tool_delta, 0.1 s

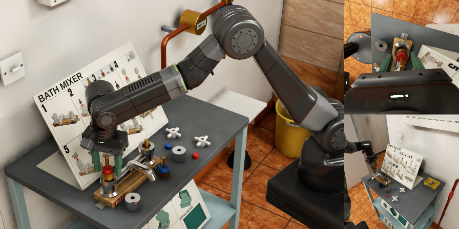R -175 939 1130, 0 100 0, -96 0 30, 50. Base. Camera 1046, 0 56 83, 100 0 0

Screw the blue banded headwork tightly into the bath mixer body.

R499500459 B500500500
